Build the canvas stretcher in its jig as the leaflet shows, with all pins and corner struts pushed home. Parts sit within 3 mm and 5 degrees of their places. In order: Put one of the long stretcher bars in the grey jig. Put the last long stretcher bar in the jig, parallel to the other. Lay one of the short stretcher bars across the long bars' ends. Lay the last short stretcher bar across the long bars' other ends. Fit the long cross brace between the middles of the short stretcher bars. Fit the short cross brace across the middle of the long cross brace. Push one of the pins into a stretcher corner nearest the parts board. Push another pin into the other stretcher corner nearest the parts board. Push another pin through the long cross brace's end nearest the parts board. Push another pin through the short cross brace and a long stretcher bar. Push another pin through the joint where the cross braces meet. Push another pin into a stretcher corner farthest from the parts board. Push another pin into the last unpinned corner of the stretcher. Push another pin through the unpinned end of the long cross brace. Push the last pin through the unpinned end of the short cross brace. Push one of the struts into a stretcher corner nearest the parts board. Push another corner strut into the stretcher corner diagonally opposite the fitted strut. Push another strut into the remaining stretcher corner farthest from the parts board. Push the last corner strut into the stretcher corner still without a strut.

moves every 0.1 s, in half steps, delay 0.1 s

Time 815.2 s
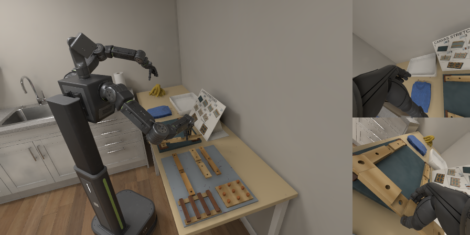C529 R501695531504599488483512598034t513515604i517562605m503562605r490562602l477560592e464630453 L447599604500600500450500413081t513510603i518411604m503410605r489410602l476412586e359544592

R461508532497472503500
R473508521498480501500
R484504512
hold
hold
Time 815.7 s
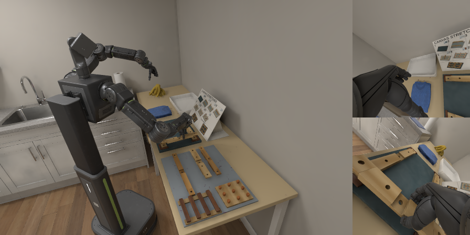C529 R495696536505599487467514593034t513515604i517562605m503562605r490562602l477560592e466633459 L447599604500600500450500413081t513510603i518411604m503410605r489410602l476412586e359544592

hold
R490510499497502503500
R484522499494504507500
R484530499494504507500
R490528499
R496520499498502501500
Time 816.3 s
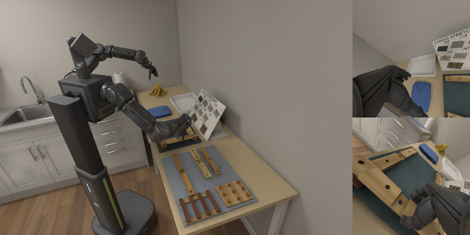C529 R493699537502599485468515594034t513515604i517562605m503562605r490562602l477560592e465634461 L447599604500600500450500413081t513510603i518411604m503410605r489410602l476412586e359544592

R498512499
R502506501
R504502501
R504500501
R502498501501500498500
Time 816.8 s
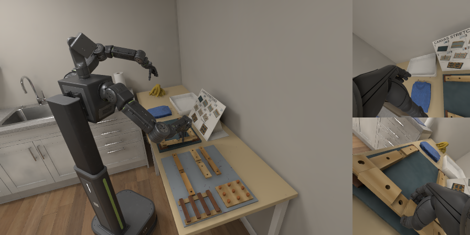C529 R494703537501599484469516594034t513515604i517562605m503562605r490562602l477560592e464635463 L447599604500600500450500413081t513510603i518411604m503410605r489410602l476412586e359544592

R499500502502500494500
R497502503502500492500
R494502507502500492500
R491500510503500497500
R494500507514500502500
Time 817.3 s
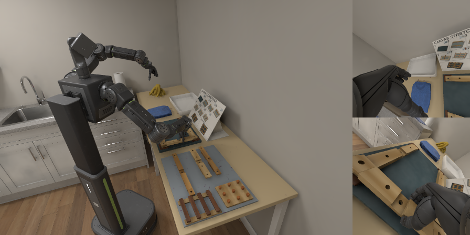C529 R494703537504599485469516594034t513515604i517562605m503562605r490562602l477560592e464636463 L447599604500600500450500413081t513510603i518411604m503410605r489410602l476412586e359544592

R495500503525500507500
R499508498529500509500
R497512495525500507500t500524494m501493499r500496499l499499500
hold
R497506497
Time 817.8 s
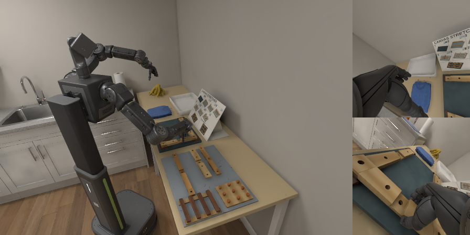C529 R494704538501600498469502595035t513515604i517562605m503562605r490562602l477559592e461638461 L447599604500600500450500413081t513510603i518411604m503410605r489410602l476412586e359544592

Rl500498500
R498500499
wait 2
R500500500t500513498i500494499m500496499r500498500
R501502498499500498500t499500500i499500500m500499500r500500501l500501500
Rt500499500i500501500m500501500r500501500
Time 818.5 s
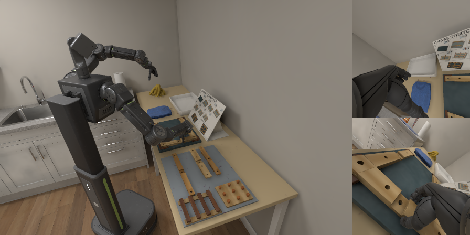C529 R494705538500600501469499595035t513514604i518562605m504562605r489562602l477558592e460638461 L447599604500600500450500413081t513510603i518411604m503410605r489410602l476412586e359544592

R501500498t500499500i500502500m500502500r500502500l500502500
R501498498500500500500t500499500i500502500m500503500r500503499l500503500
R499496498t500498500i500503500m500503500r500503500l500503500
R498488499t500493500i500508500m500508500r500508500l498513500
R496480499t500490500i500511500m500511500r500511500l500515499
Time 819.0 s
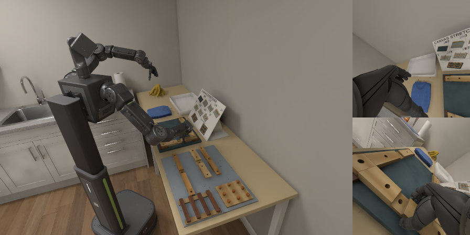C529 R494705538501600501469499595042t513511605i517566605m504566606r489566602l477563592e461638461 L447599604500600500450500413081t513510603i518411604m503410605r489410602l476412586e359544592

R499468498500502500500l501510499
R500460492500504500500t500496500
R506456479500514500500r500502500l500502499
R513454464500524500500
R519458449500536500500
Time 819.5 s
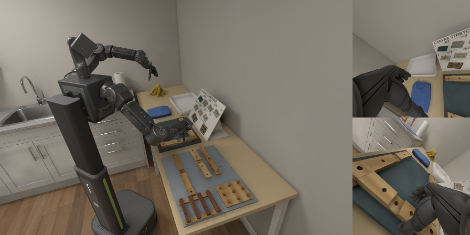C529 R495699537501600501473499596061t513502605i517576605m504576606r489576602l477576591e462636458 L447599604500600500450500413081t513510603i518411604m503410605r489410602l476412586e359544592

R522464440500542500500
R526474435500546500500
R526482433500548500500
R527490431500548500500
R527494431500548500500
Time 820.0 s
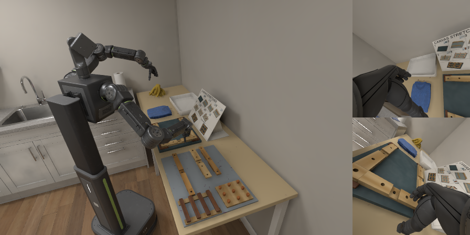C529 R500693524501600501502499600061t513502605i517576605m504576606r489576602l477575592e459630445 L447599604500600500450500413081t513510603i518411604m503410605r489410602l476412586e359544592

R527496429500548500500
R527498429500548500500
R529498431500550500500
R527500431500550500500
R527500431500550500500
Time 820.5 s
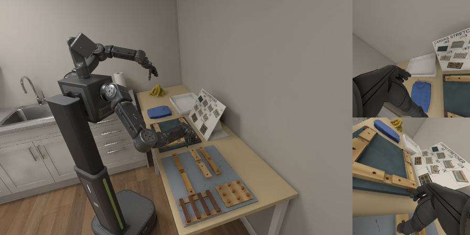C529 R506692510500600501536499593061t513502605i517576605m504576606r489576602l477575592e451629437 L447599604500600500450500413081t513510603i518411604m503410605r489410602l476412586e359544592

R527502431498548499500
R527506431498548499500
R527508431498548499500
R527512431500548500500
R527512431500550500500
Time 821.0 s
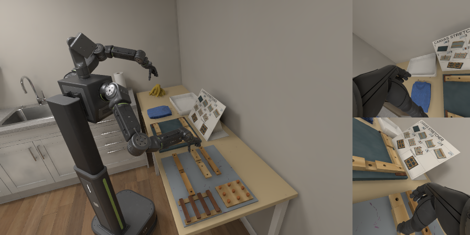C529 R512693497500600501565499576061t513502605i517576605m504576606r489576602l477575592e443631433 L447599604500600500450500413081t513510603i518411604m503410605r489410602l476412586e359544592

R527514431500550500500
R527514431498550499500
R527516431498548501500
R526518435498546499500
R524518440498542499500
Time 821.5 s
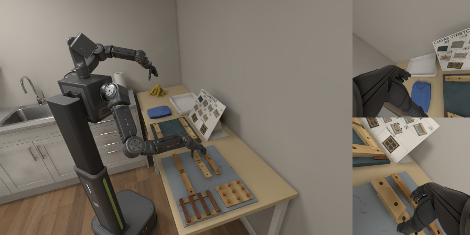C529 R518696482500600501587500550061t513502605i517576605m504576606r489576602l477575592e436636434 L447599604500600500450500413081t513510603i518411604m503410605r489410602l476412586e359544592

R519520449498536499500
R513518462498528499500
R507516475500518500500
R504510487500510500500
hold
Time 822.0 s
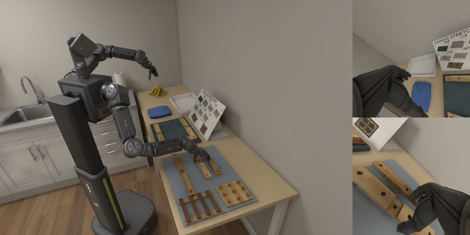C529 R522700474500600500595500530061t513502605i517576605m504576606r489576602l477575592e433640437 L447599604500600500450500413081t513510603i518411604m503410605r489410602l476412586e359544592

hold
hold
R496516501t500502500i500497500m500497500r500498500l500498500
R495532503499500498500t500508500i500491500m500492500r500492500l500492500
R495540503t500512500i500488500m500488500r500488500l499490500
R496536501t500511500i500488500m500488500r500488500l499492499
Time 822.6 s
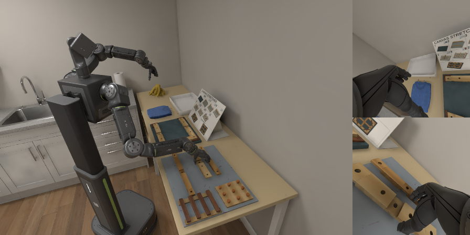C529 R522703474500600500596500529055t513505605i517572605m504573606r489574602l478571593e433641439 L447599604500600500450500413081t513510603i518411604m503410605r489410602l476412586e359544592

R496524499t500511500i500495500m500494500l499499499
R498512499t500503500i500501500m500494500r500495500l500497500
Rt500506499i500496499m500497499r500499500l500496500
Rt501515497i500490498m500495498r500497499
Rt502523494i500487497m500493497r500496499
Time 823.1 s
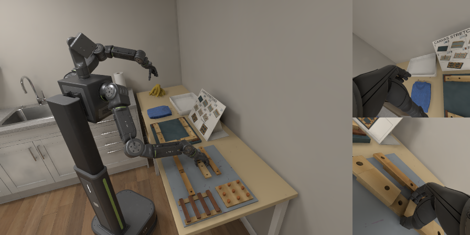C529 R522708474501600500596499529037t513514605i517564605m504563606r489563603l477562592e433642441 L447599604500600500450500413081t513510603i518411604m503410605r489410602l476412586e359544592

Ri500489498
Rt502524494i500487498m500491498l500497500
hold
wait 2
R499492498
R499484498
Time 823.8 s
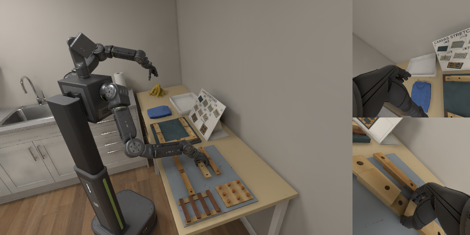C529 R522708474501600500596499529035t513515605i518562605m504562605r489562602l477558592e433642441 L447599604500600500450500413081t513510603i518411604m503410605r489410602l476412586e359544592

R499472498
R497462503
R490450520502494501500
R481442542502486501500
R470444572502476501500
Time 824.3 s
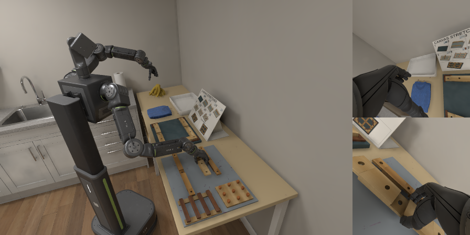C529 R522702475501600500595499530035t514515605i518562605m504562605r489562602l477557592e433641439 L447599604500600500450500413081t513510603i518411604m503410605r489410602l476412586e359544592

R462452599504468501500
R454468620504460501500
R451480629504458501500t500524493m500492498l500501500
R450490633504456501500
R449494635506456502500
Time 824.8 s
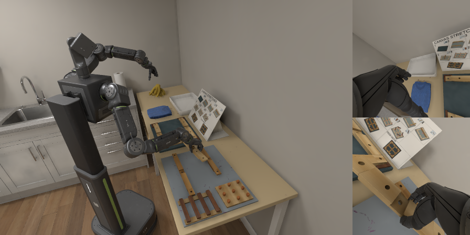C529 R515695494500600501587499549035t514515605i518562605m504562606r489562602l477557592e434640439 L447599604500600500450500413081t513510603i518411604m503410605r489410602l476412586e359544592

R449496635506454500500
R447498635506456500500
R447498635506456500500
R447498636506456500500
R447496636504454499500
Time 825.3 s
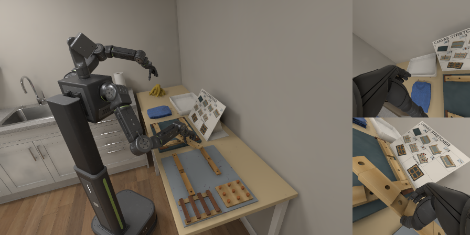C529 R505694523499600504566497575034t514515604i518562606m503562606r489562602l477558592e441643446 L447599604500600500450500413081t513510603i518411604m503410605r489410602l476412586e359544592

R447496635505454497500
R449496635505456497500
R449496635507456498500
R449498635507456498500
R449496635507456498500
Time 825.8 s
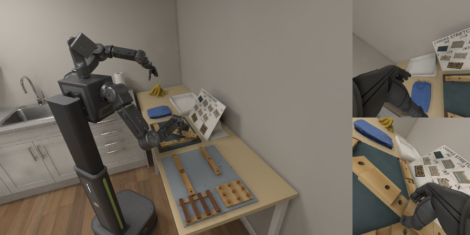C529 R495694551498600507540494591034t514515604i518562606m503562606r489562602l477558592e450645460 L447599604500600500450500413081t513510603i518411604m503410605r489410602l476412586e359544592

R449496635507456498500t499524494i499486497r501496499
R449496635507456498500
R449496635506456495500
R449496635506456495500
R447496636506456495500
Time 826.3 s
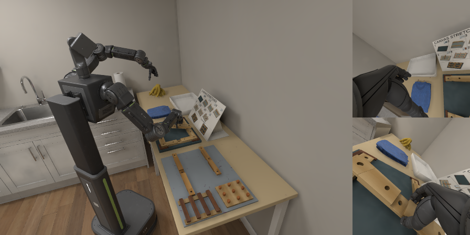C529 R485695578497600510511491599035t513515604i517562605m503562606r490562602l477558592e455647480 L447599604500600500450500413081t513510603i518411604m503410605r489410602l476412586e359544592

R447496636507456496500
R447494635507456496500
R450496631507458496500
R456498618506462495500
R461504601506468495500
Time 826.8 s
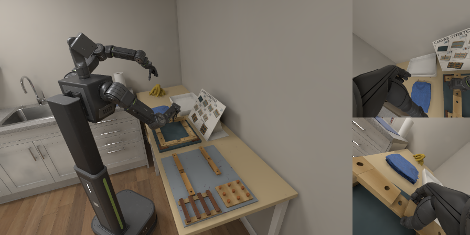C529 R475695605496599513481487597035t512515604i517562605m503562606r490562602l477558592e456643507 L447599604500600500450500413081t513510603i518411604m503410605r489410602l476412586e359544592

R469506574504476495500
R477506548503484497500
R487504523
R493500508501496498500
hold
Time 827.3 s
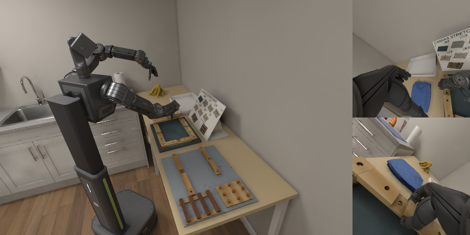C529 R471696618496599514467486593035t512515604i517562605m503562606r490562602l477558592e452634527 L447599604500600500450500413081t513510603i518411604m503410605r489410602l476412586e359544592

hold
hold
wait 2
R495496496
R495494494
Rt501524494i500487497r500497500
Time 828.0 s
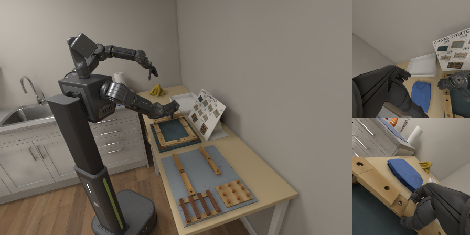C529 R471697618497599514466486593035t512515604i517562605m503562606r490562602l477558592e451634528 L447599604500600500450500413081t513510603i518411604m503410605r489410602l476412586e359544592

hold
hold
hold
R492508491504504507500
R488518484506508514500
R488526484506508516500
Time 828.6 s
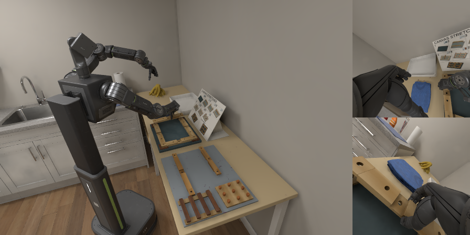C529 R470697618495599515467485593035t512515604i517562605m503562606r489562603l477558592e452634527 L447599604500600500450500413081t513510603i518411604m503410605r489410602l476412586e359544592

R491526489
R495518494
R497510497
R500504500
R502500499
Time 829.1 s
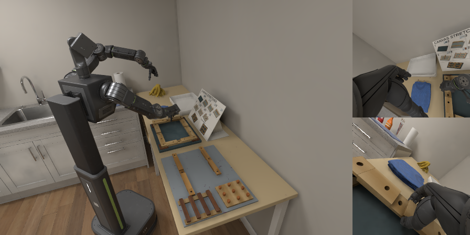C529 R469702616489598517471481594035t512515604i517562605m503562606r489562603l477558592e450635527 L447599604500600500450500413081t513510603i518411604m503410605r489410602l476412586e359544592

R504498499
R502498499501500498500
R501500496502500494500t502524494r500496499l499500500
R498502493503500490500
R498500487
